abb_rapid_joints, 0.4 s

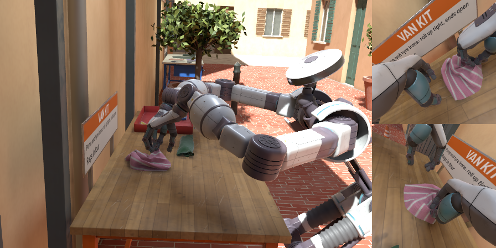R joints 133 40 -92 95 92 -49 4, 833 -23 913, 5 7 -100, 60 79 9, 0, tips 22 52 150, 30 69 153, 6 69 152. L joints 126 46 -75 109 61 -86 60, 802 145 964, 1 1 -100, -100 0 -1, 51, tips 21 -22 153, 30 -94 155, 6 -94 155. Torso joints 267. Base. Camera 708 1617 1459, 0 -97 -26, -100 -1 4
T_ROB_R: MoveAbsJ [132.5,39.5,-92.0,95.5,91.7,-49.3,4.3], vmax, fine, tool0;
T_ROB_R: g_MoveTo 0.0;
T_ROB_R: Set_thumb [22.3,52.0,150.3];
T_ROB_R: Set_index [29.9,69.2,153.4];
T_ROB_R: Set_middle [5.7,69.5,152.0];
T_ROB_L: MoveAbsJ [125.7,45.9,-74.7,108.7,61.0,-86.1,60.1], vmax, fine, tool0;
T_ROB_L: g_MoveTo 51.0;
T_ROB_L: Set_thumb [21.3,-22.2,153.3];
T_ROB_L: Set_index [30.3,-93.5,154.8];
T_ROB_L: Set_middle [5.7,-93.6,155.0];
Set_torso [267.1];
Set_base [0.0,0.0,0.0];

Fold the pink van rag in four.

T_ROB_R: MoveAbsJ [132.7,39.7,-91.9,95.7,91.8,-49.6,4.5], vmax, fine, tool0;
T_ROB_R: g_MoveTo 0.5;
T_ROB_R: Set_thumb [23.1,60.3,147.3];
T_ROB_R: Set_index [29.5,61.0,150.4];
T_ROB_R: Set_middle [5.7,68.9,151.7];
T_ROB_L: g_MoveTo 50.8;
T_ROB_L: Set_thumb [21.0,-22.1,154.0];
T_ROB_L: Set_index [30.2,-93.0,154.8];
T_ROB_L: Set_middle [5.7,-93.7,155.0];
Set_base [0.0,-0.1,0.0];
